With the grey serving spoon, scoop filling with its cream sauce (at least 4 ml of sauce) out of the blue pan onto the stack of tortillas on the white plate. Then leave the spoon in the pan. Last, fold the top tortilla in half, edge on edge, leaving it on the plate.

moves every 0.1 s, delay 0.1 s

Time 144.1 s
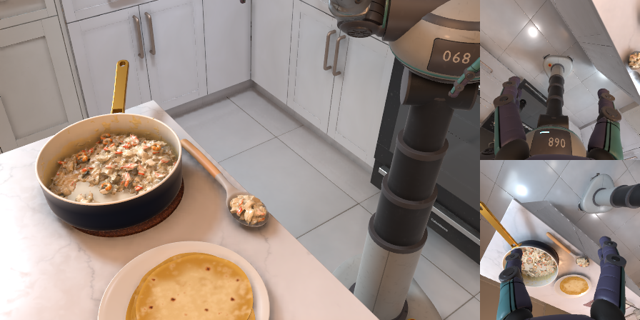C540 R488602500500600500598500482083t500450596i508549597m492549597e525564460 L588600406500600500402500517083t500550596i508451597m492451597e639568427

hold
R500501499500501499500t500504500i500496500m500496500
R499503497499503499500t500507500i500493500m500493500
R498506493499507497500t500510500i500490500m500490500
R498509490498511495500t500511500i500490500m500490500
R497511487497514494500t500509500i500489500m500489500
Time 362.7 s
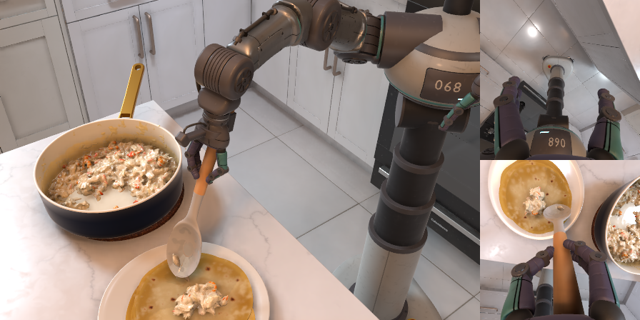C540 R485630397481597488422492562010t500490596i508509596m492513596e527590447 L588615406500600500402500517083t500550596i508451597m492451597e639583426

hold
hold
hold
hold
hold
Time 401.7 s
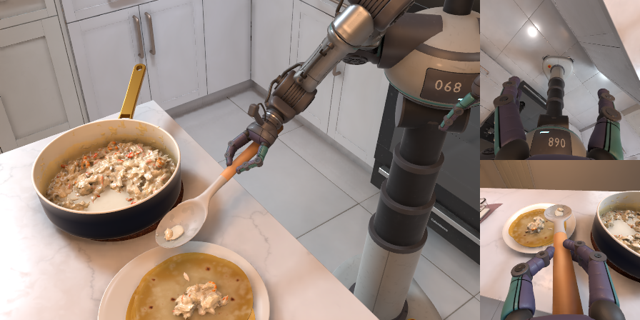C540 R497644419440548436426498567010t500490595i508509596m492513596e555578446 L588615406500600500402500517083t500550596i508451597m492451597e639583426

R498488488514499489500
R496488488514499489500
R494489487514499490500
R490490486514500490500
R488491485514500490500
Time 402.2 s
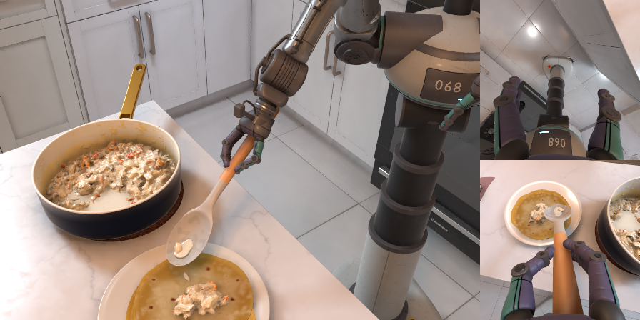C540 R496638411454573450423496564010t500490595i508509596m492513596e544568462 L588615406500600500402500517083t500550596i508451597m492451597e639583426

R488491484513500490500
R488492484513501490500
R487492484514501490500
R487492484514500490500
R488492485512500491500
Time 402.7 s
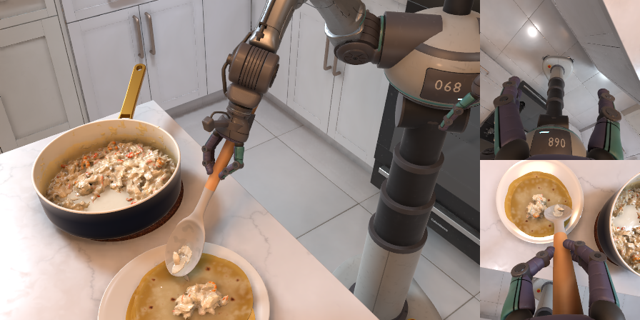C540 R489633403469591471423494563010t500490595i508509596m492513596e526577462 L588615406500600500402500517083t500550596i508451597m492451597e639583426

R490492486510500492500
R493494490508500494500
R496496494505500496500
hold
hold
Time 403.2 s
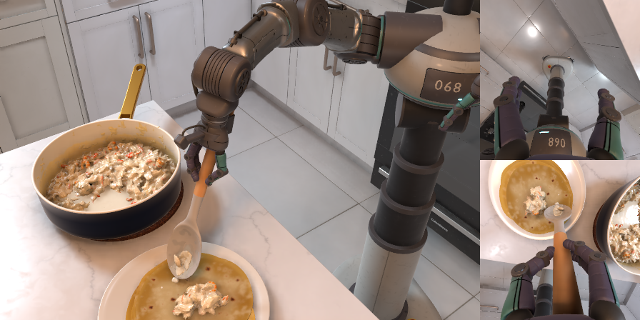C540 R485631397482598488422493562010t500490595i508509596m492513596e523593449 L588615406500600500402500517083t500550596i508451597m492451597e639583426

hold
hold
hold
hold
hold
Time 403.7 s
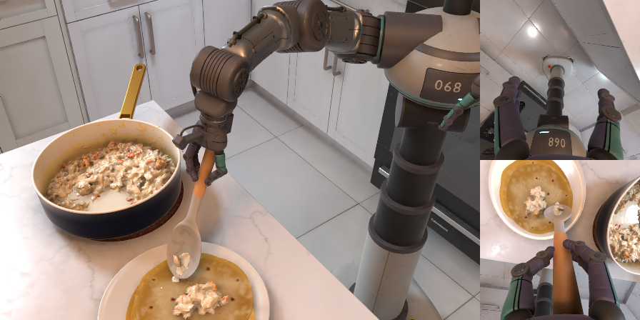C540 R485630397482598488422494562010t500490595i508509596m492513596e523594448 L588615406500600500402500517083t500550596i508451597m492451597e639583426

hold
hold
hold
hold
hold
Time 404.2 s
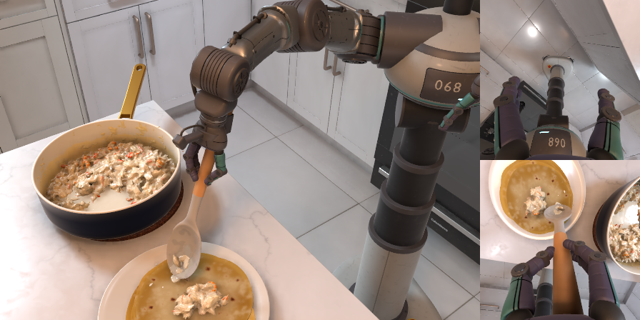C540 R485630397482598488422493562010t500490595i508509596m492513596e523594448 L588615406500600500402500517083t500550596i508451597m492451597e639583426

hold
hold
hold
hold
hold
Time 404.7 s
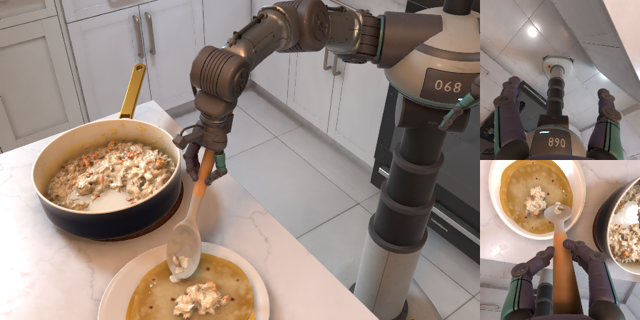C540 R485630397482598488422493562010t500490595i508509596m492513596e523594448 L588615406500600500402500517083t500550596i508451597m492451597e639583426

hold
hold
hold
hold
hold
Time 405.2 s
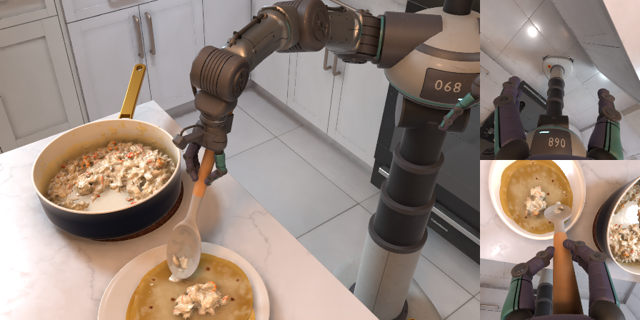C540 R485630397482598488422493562010t500490595i508509596m492513596e523594448 L588615406500600500402500517083t500550596i508451597m492451597e639583426

hold
hold
hold
hold
hold
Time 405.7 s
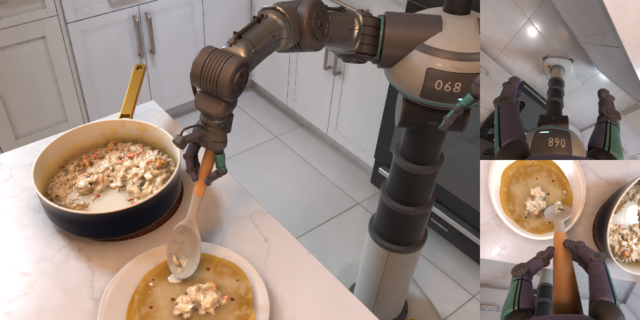C540 R485630397482598488422493562010t500490595i508509596m492513596e523594448 L588615406500600500402500517083t500550596i508451597m492451597e639583426

hold
hold
hold
hold
hold
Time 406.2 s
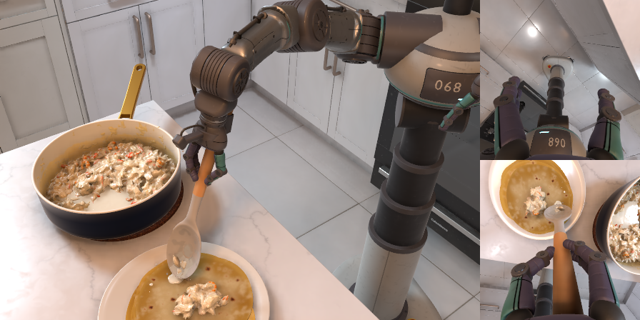C540 R485630397482598488422493562010t500490595i508509596m492513596e523594448 L588615406500600500402500517083t500550596i508451597m492451597e639583426

hold
hold
hold
hold
hold
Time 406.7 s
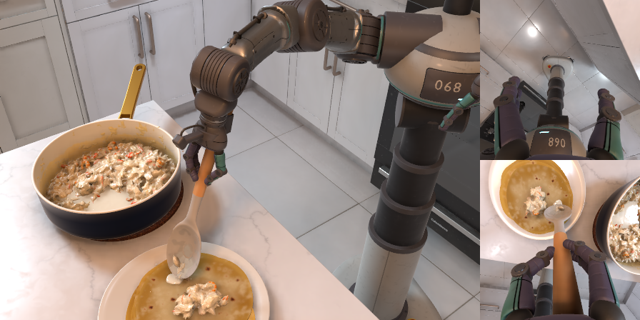C540 R485630397482598488422493562010t500490595i508509596m492513596e523594448 L588615406500600500402500517083t500550596i508451597m492451597e639583426

hold
hold
hold
hold
hold
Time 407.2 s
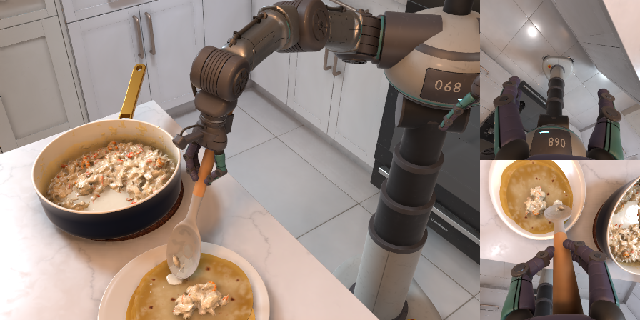C540 R485630397482598488422493562010t500490595i508509596m492513596e523594448 L588615406500600500402500517083t500550596i508451597m492451597e639583426

hold
hold
hold
hold
hold
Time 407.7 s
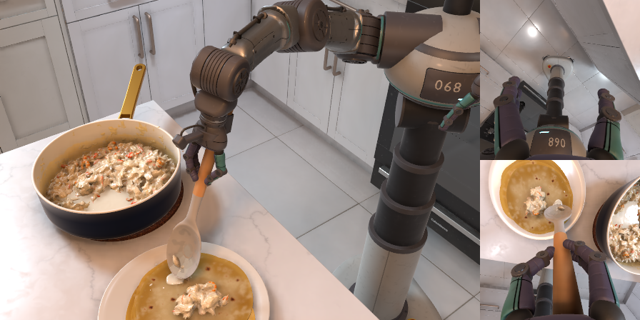C540 R485630397482598488422493562010t500490595i508509596m492513596e523594448 L588615406500600500402500517083t500550596i508451597m492451597e639583426

hold
hold
hold
hold
hold
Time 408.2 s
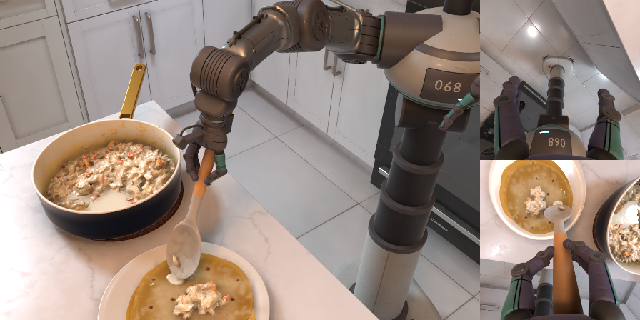C540 R485630397482598488422493562010t500490595i508509596m492513596e523594448 L588615406500600500402500517083t500550596i508451597m492451597e639583426

hold
hold
hold
hold
hold
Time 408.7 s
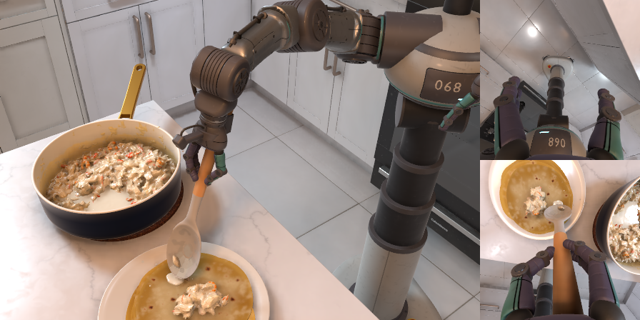C540 R485630397482598488422493562010t500490595i508509596m492513596e523594448 L588615406500600500402500517083t500550596i508451597m492451597e639583426

hold
hold
hold
hold
Rt500524484i500481489
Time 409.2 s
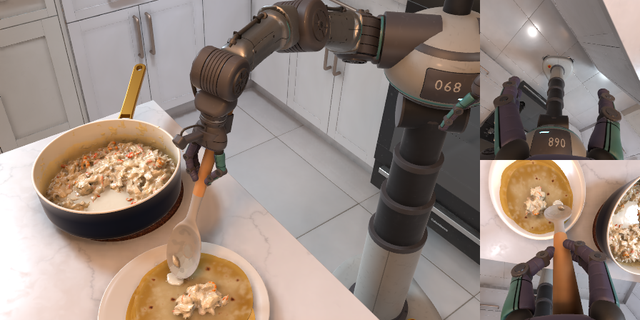C540 R485630397482598488422493562010t500490595i508509596m492513596e523594448 L588615406500600500402500517083t500550596i508451597m492451597e639583426

hold
hold
hold
hold
hold
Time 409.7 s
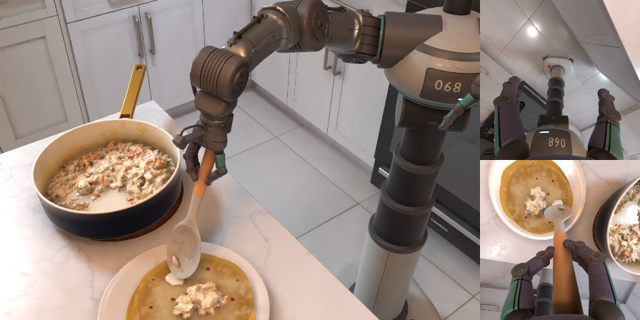C540 R485630397482598488422493562010t500490595i508509596m492513596e523594448 L588615406500600500402500517083t500550596i508451597m492451597e639583426

hold
hold
hold
hold
hold
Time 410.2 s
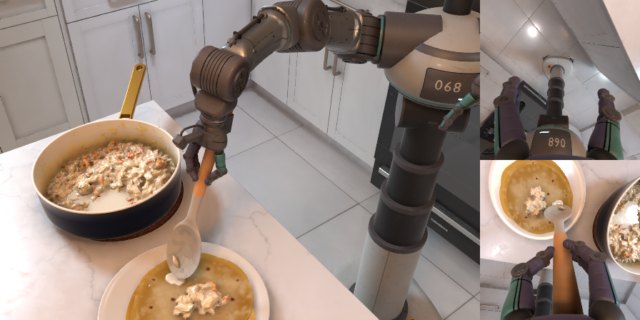C540 R485630397482598488422493562010t500490595i508509596m492513596e523594448 L588615406500600500402500517083t500550596i508451597m492451597e639583426

hold
hold
hold
hold
hold
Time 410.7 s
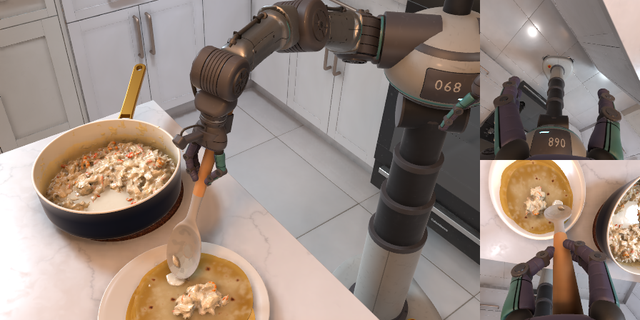C540 R485630397482598488422493562010t500490595i508509596m492513596e523594448 L588615406500600500402500517083t500550596i508451597m492451597e639583426

hold
hold
hold
hold
hold
